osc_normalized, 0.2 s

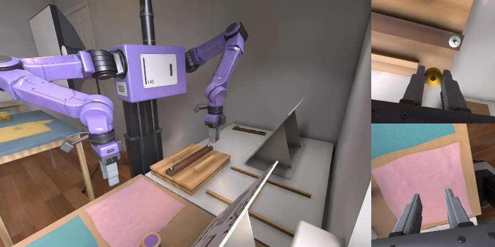R 358 -371 913, 0 0 -100, -100 0 0, 40. L 388 93 906, -1 1 -100, -18 98 1, 29. Base. Camera 873 -507 1239, -71 63 -32, 67 74 -3

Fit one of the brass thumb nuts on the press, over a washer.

[0.000, 0.000, 0.000, 0.000, 0.000, 0.000, 0.15, -0.032, -0.299, -0.002, 0.000, 0.000, 0.000, 0.99, 0.000, 0.000, 0.000]
